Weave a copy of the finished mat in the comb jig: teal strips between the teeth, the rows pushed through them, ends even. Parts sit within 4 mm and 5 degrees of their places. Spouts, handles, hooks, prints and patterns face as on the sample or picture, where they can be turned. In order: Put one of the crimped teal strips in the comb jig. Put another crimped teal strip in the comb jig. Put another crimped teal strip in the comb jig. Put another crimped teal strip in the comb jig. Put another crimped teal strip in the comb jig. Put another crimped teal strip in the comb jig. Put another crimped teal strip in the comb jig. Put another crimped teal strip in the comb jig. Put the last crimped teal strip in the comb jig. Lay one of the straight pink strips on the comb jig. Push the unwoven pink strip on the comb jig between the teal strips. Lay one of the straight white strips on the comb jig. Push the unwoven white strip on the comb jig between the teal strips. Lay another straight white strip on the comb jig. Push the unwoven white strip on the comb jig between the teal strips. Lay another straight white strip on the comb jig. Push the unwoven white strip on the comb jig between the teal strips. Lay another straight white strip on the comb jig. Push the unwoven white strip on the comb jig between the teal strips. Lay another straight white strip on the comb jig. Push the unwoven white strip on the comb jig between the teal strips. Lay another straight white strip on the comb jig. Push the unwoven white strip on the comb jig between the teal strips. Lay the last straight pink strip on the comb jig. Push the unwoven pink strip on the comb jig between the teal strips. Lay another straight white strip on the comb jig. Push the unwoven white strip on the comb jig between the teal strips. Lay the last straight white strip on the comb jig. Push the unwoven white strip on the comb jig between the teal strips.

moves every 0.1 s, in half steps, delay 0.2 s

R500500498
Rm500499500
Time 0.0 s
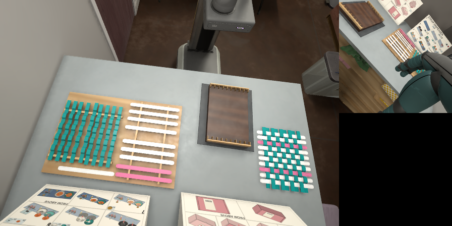C571 R510592441500600500495500400081t513490603i518589604m503590605e582568482

Ri498500500m500484499
Ri496500500m500463488
Ri496500500m501452468
Ri497500500m502462463
Rm502482471
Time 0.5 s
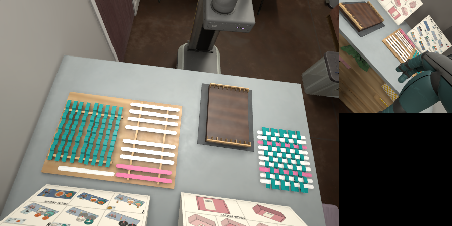C571 R511592441500600500495500400075t513490603i515589604m503564600e582568482

hold
Rm500498494
Rm500500496
R500506494t500506501i499495501
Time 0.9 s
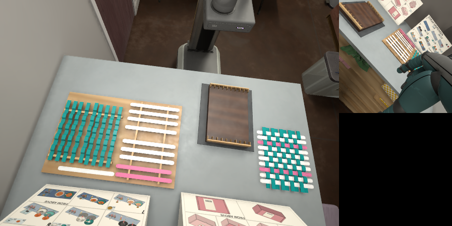C571 R511592441500600500495500400061t513489603i513589604m505537567e582568482

R503516488t500511501i499489501
R506536477t500512501i500488501m500500499
R511562464t500513500i500487500
R518590447500502500500t500512500i500488500
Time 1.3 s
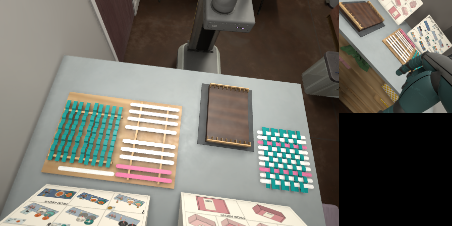C571 R511593440500600500495500400050t513497604i512581605m505537563e582568482

R524614430t500512500i500488500
R531628417500502500500t500513500i500488500
R537636410t500507500i500494500
R545636404500502500500t501520496i502482496m500500498
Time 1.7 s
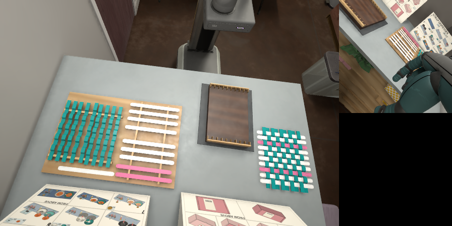C571 R513604434500600500494500400031t513509605i513568605m505537562e585568484

R554632400500504500500t500499500i500497500m500500501
R565622397t500500499i500498500m500500501
R576612393t501511497i501489497m500500499
R588596390500502500500t500499501i500503501m499500500
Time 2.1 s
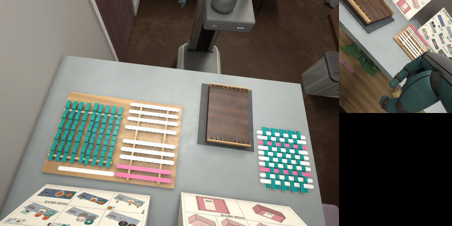C571 R520628417500600500493500400011t513522604i514555604m505537562e585568484

R598578389500502500500i499504501m499500500
R605554394m500500501
R605532403500502500500
R608516408
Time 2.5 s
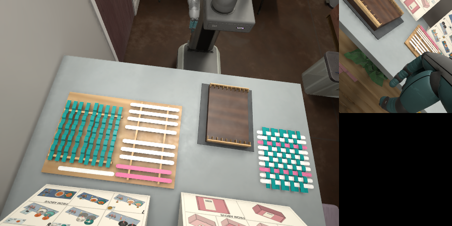C571 R534643401500600500491500400013t513521604i513557605m505537562e584568480

R614508407500504500500i500501500
R616506410
R608508414
R587510431498502500500
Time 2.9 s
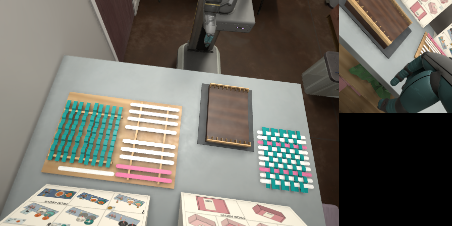C571 R551646386500600501490501400016t513519605i513559605m505537562e584568476

R562514450
R536514470
R518510486498500500500
hold
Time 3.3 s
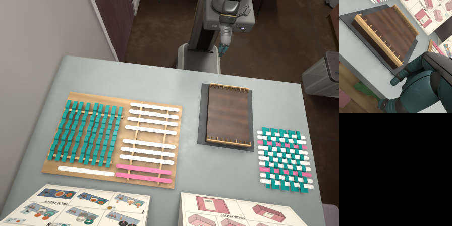C571 R565648376500600501489501401017t513519605i513559605m505537562e584568471

hold
hold
hold
hold
hold
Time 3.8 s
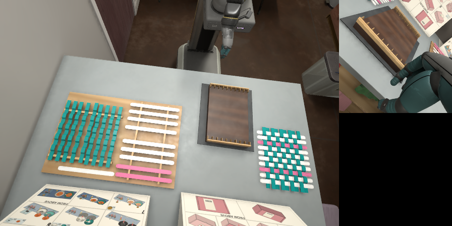C571 R566649375500600500489500401017t513519605i513559605m505537562e584569470

R498498500
R496498499
hold
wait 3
B501498500
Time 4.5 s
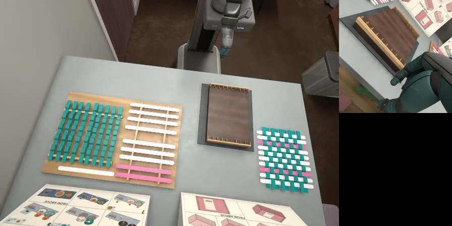C571 R566648375500600500489500401017t513519605i513559605m505537562e584569470

B505493500
B510486499
R497502497 B515479499
B519472498
B523465498
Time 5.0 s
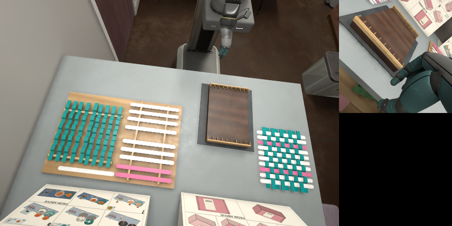C571 R563648374500600500489500401017t513519605i513559605m505537562e582569468

B527459497
B531454497
B535449497
R499500498 B538445497
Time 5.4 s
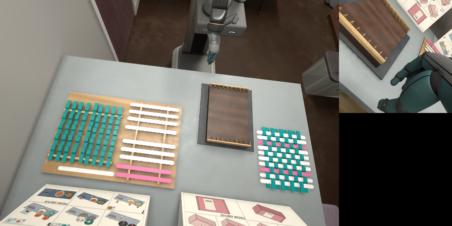C571 R549648366500600500489500401017t513519605i513559605m505537562e568569460

B540442497
B541440496
B542438496
B542437496
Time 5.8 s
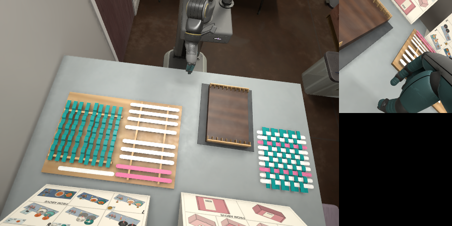C571 R528648354500600500488500401017t513519605i513559605m505537562e545569447

B543437497
B542438497
B541440496
B539443496
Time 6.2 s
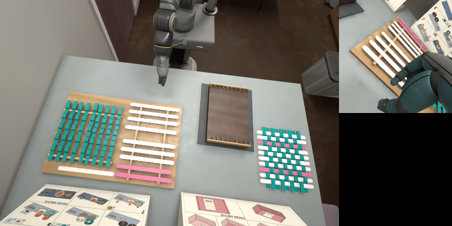C571 R497648337500600500487500401017t513519605i513559605m505537562e518569432

B536446497
B533450497
B530456497
B527462498
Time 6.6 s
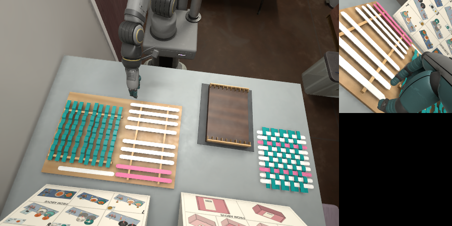C571 R474648325500600500486500401017t513519605i513559605m505537562e493569418

B522468498
B518474498
B513481499
B508488500
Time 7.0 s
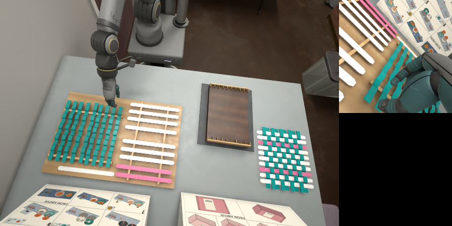C571 R453649314500600500485500401017t513519605i513559605m505537562e475569408

hold
hold
hold
hold
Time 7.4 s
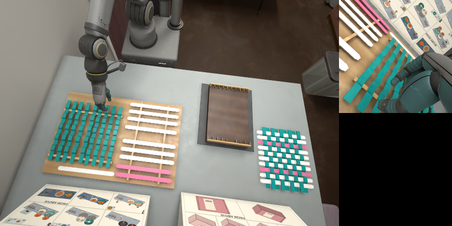C571 R447648311500600500485500401017t513519605i513559605m505537562e469569405

hold
R506502493500498500500
R514508487500496500500
R521526483500492500500
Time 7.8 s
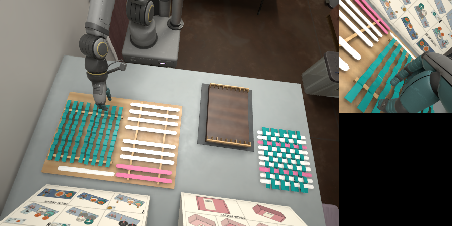C571 R447648311500600500485500401017t513519605i513559605m505537562e470569405

R521544483500492500500
R516550487
R508546492
R503530497
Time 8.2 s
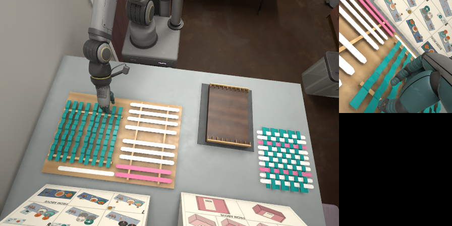C571 R450652309500600500488500401017t513519605i513559605m505537562e469569402

hold
hold
hold
hold
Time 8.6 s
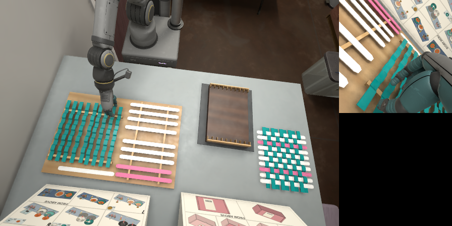C571 R451657308500600500489500401017t513519605i513559605m505537562e468570399

R498510491t500503500i500497500
R496520484t501508498i501493498m500500499
R495536480t500503500i500498500m500500501
R494544482t501508498i501493498m500500499
R495544486t501515496i502486496m500500497
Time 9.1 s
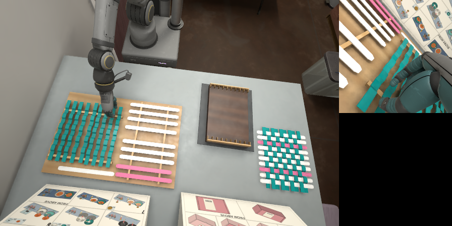C571 R451658307500600500489500401013t513521605i513557605m505537562e467570398

R497538495t499498500i499501500m500501500
R500526502i499506502m500500501
R501514511
R502506517
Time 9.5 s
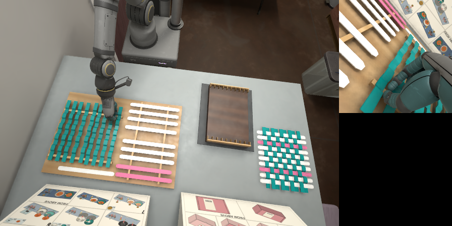C571 R450666305500600500489500401001t513530603i514549603m505537561e465572393

R502500523
R503500530
R504500534
R503500538
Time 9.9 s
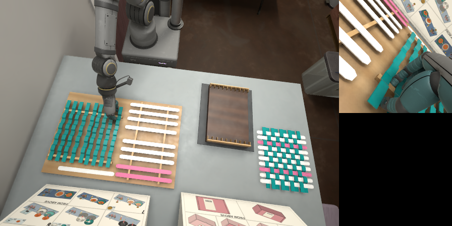C571 R450667307500600500489500401013t512522604i513558606m505537562e465572394

R503500538i500497499
R503500536
R502500532
R503500521i500497499
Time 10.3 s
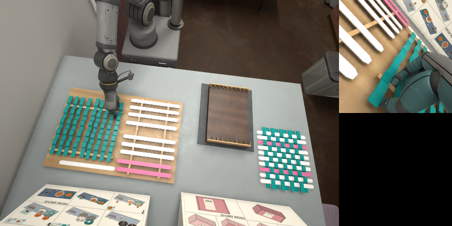C571 R451667313500600500489500401013t512522604i513558606m505537562e465571398

hold
hold
Ri500498500
hold
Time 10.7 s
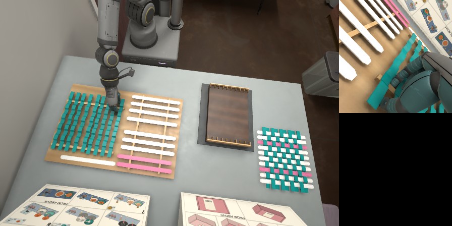C571 R451667316500600500489500401012t512522604i513557605m505537562e466570401

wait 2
R499488498t500502500i500497500
R496474493t501508498i501492498m500500498
R491450485500508500500t501514496i502486495m500500497
R485434480500518500500t500499500i500502500m500500501
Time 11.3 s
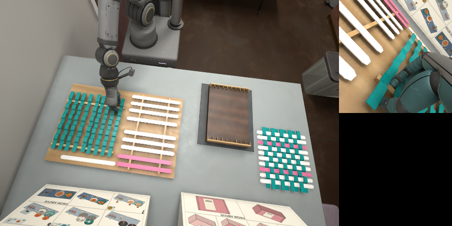C571 R451666316500600500489500401011t512523604i513555605m505537562e466570401

R469434476502540500500t500494502m500500502
R453442472502560500500m500500502
R440460468502578500500
R432474466500590502500
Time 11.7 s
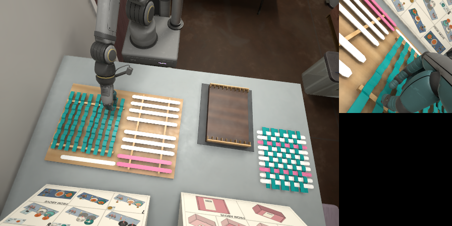C571 R450658314500600500482500402005t513527603i513552604m505536562e469569403

R426486467497596503500
R425492469497598503500
R425496469497600503500e511526424
R425498469500600502500
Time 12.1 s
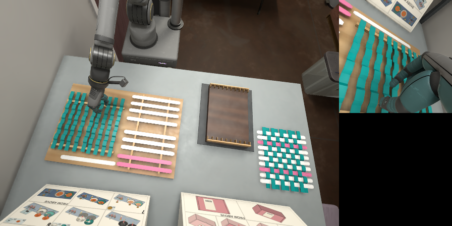C571 R439653309501600501437501422011t513522605i513556605m505537562e470570399

R427500469500600502500
R429504470500598502500
R435510473500590502500
R442518475500580502500
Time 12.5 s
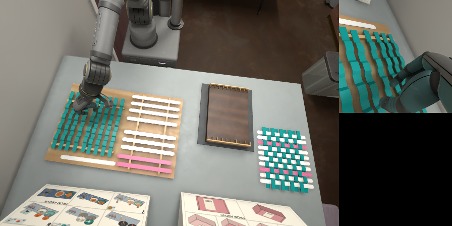C571 R428653304501600501406501465011t513522605i513556605m505537562e471574387

R457526483500562502500
R470530488500542502500
R483526494500524500500
hold
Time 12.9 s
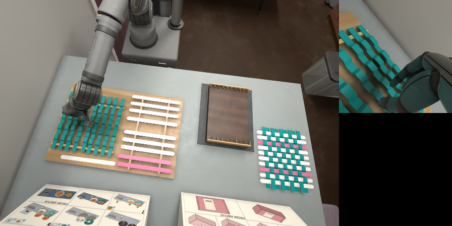C571 R419656300500600500400500506011t513522605i513556605m505537562e470584373

R496506499500504500500
hold
hold
hold
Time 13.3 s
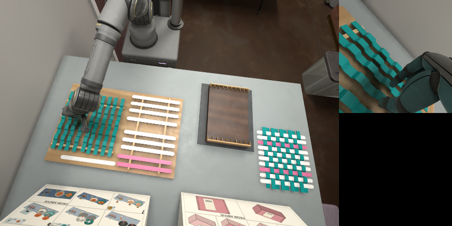C571 R418658299500600500401500514011t513522605i513556605m505537562e469588369

hold
R498508501
R498516501
R498528501
R498534501
R498532501
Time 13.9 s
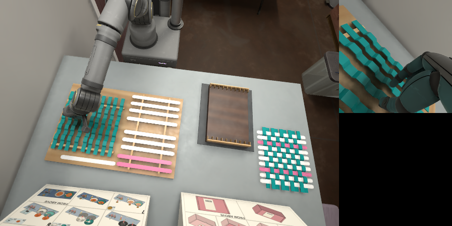C571 R418660300500600500401500513011t513522605i513556605m505537562e469588369

R498528501
hold
hold
hold
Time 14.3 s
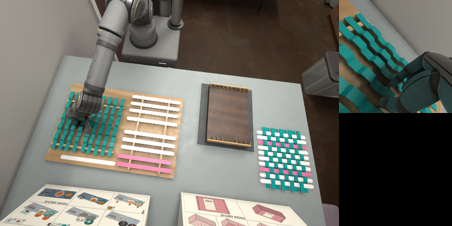C571 R417665300500600500401500513011t513522605i513556605m505537562e469589368

Rt500504500i500499501
Rt500506500i500497501
Rt500506500i500496500
Rt500506500i501493500
Rt500505500i501493500
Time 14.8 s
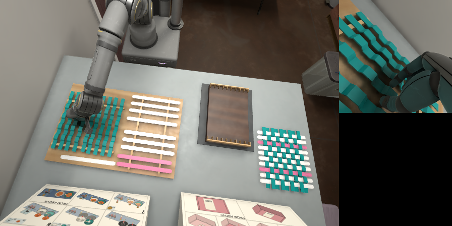C571 R417665300500600500401500513009t513525605i513555606m505537562e469590367

Rt500502499i500496499
Rm500500499
R500494500i500498498m500500498
R500486500
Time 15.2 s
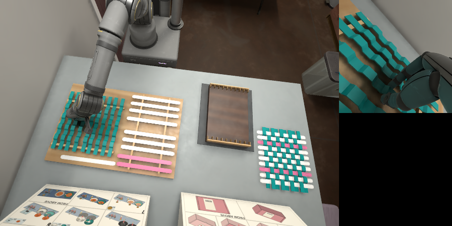C571 R417665300500600500401500513004t513528605i513552607m505537562e469590367

R500474500
R500466500
R498466500
R498470500
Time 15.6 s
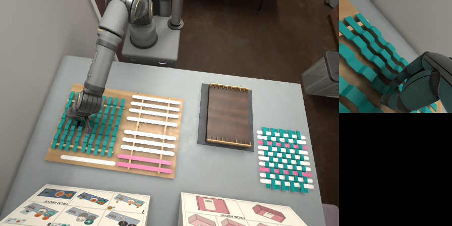C571 R417664300500600500401500513005t513527605i513552605m505537561e469589368

R498478500
hold
hold
hold
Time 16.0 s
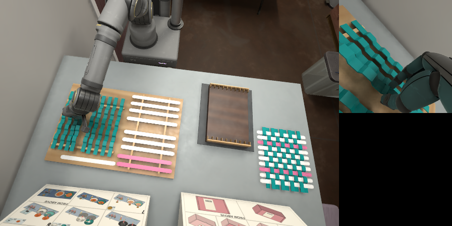C571 R417659300500600500401500513005t513527605i513552605m505537561e469588369

R500500500
hold
hold
hold
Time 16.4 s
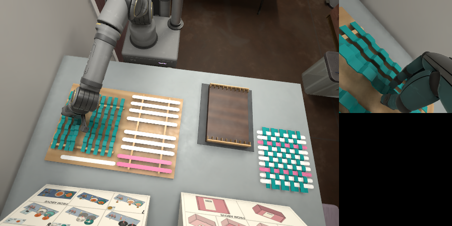C571 R417658300500600500401500513005t513527605i513552605m505537561e469588369

R502488500498498500500
R510476501498494500500
R532462502500478500500
R561456503500460500500
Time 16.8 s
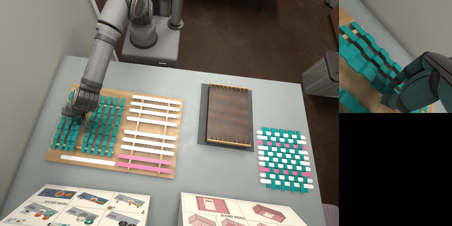C571 R417658300500600500401500513005t513527605i513552605m505537561e469587369

R596460506500438500500
R620470508500422500500
R636482510500412498500
R642492509500408498500
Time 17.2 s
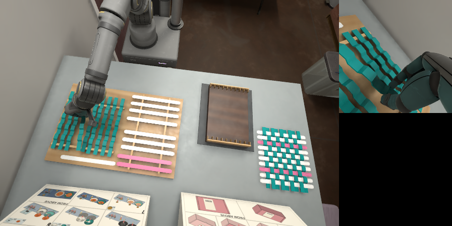C571 R423653300500600500400500501005t513527605i513552605m505537561e472581376

R644496510500408498500
R644498510500406500500
R646500510500406500500
R646500510500406500500
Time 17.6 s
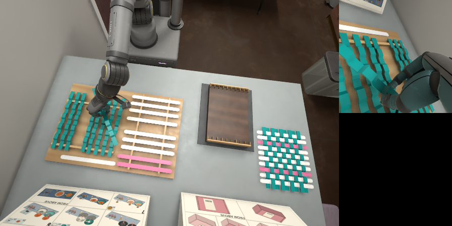C571 R443650301500600500410500457005t513527605i513552605m505537561e475573389

R644500510500406500500
R645500508500406498500
R645500508500406498500
R645500508500408498500
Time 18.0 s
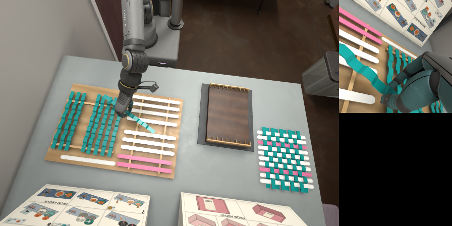C571 R469650303500600500447500415005t513527605i513552605m505537561e476570398

R645498508500408500500
R643498507500406500500
R643500507500406498500
R645500508500406498500
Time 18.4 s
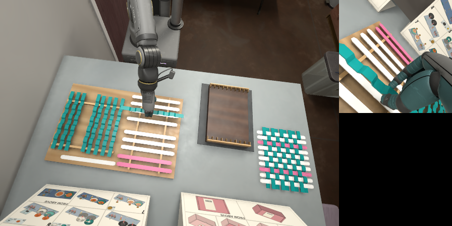C571 R491650305500600500495500400005t513527605i513552605m505537561e476569401

R645498508501406496500
R645498506501406496500
R645498506501406496500
R645500506501406496500
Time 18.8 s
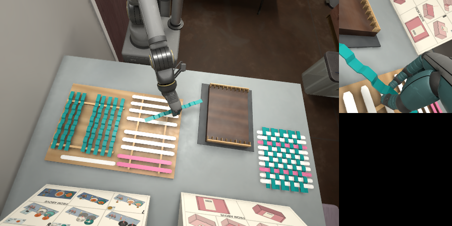C571 R514650307499600500543501410005t513527605i513552605m505537561e476571396

R645502508500406498500
R642508509500408498500
R628520508500416498500
R610532507501428496500
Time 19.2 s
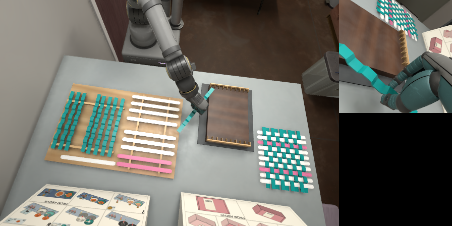C571 R536650308499600500581501442005t513527605i513552605m505537561e477576384

R575538505500448498500
R545538503500468498500
R520526501
hold
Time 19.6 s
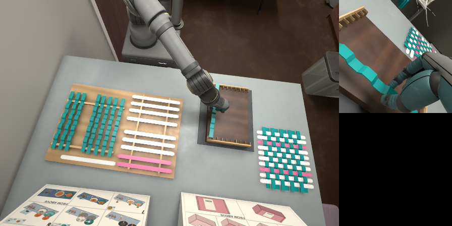C571 R555654309499600500598501480005t513527605i513552605m505537561e481587371

hold
hold
hold
R498504500499502498500
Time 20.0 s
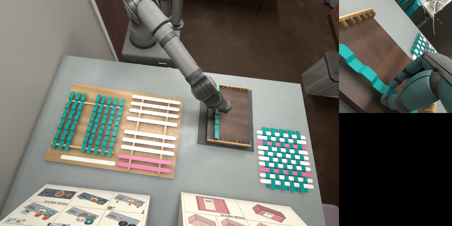C571 R557658310500600500599500486005t513527605i513552605m505537561e483590368

R496510499
R496516499
R498518500
R498520500
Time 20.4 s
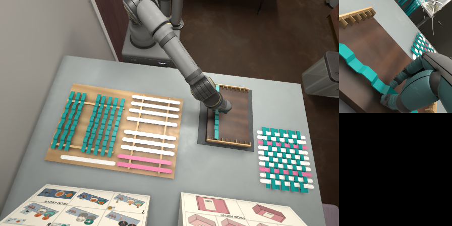C571 R557658309500600500599499486005t513527605i513552605m505537561e482590368

R498518500
hold
hold
hold
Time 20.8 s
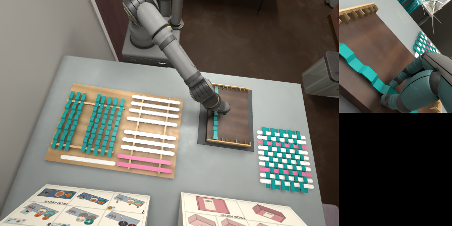C571 R557661309501600500599499486005t513527605i513552605m505537561e482591367

hold
Ri500499500
Rt500501500
Rt500499500i500501500
Rt500498500i500501500
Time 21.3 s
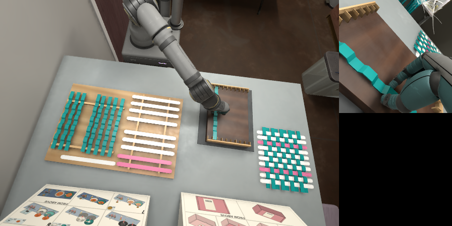C571 R557662309501600500599499486005t513527605i513552605m505537561e482591367

Rt500498500i500502500
Rt500497500i500503500
Rt500497500
Rm500500501
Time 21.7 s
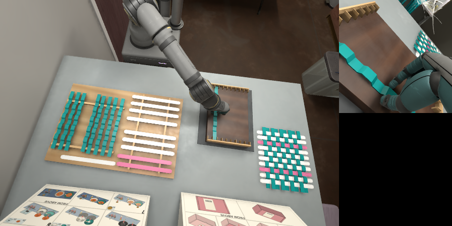C571 R557662309501600500599499486008t513525605i513554606m505537561e482591367

hold
Rm500500502
hold
R498488500
R496476501
R485462500
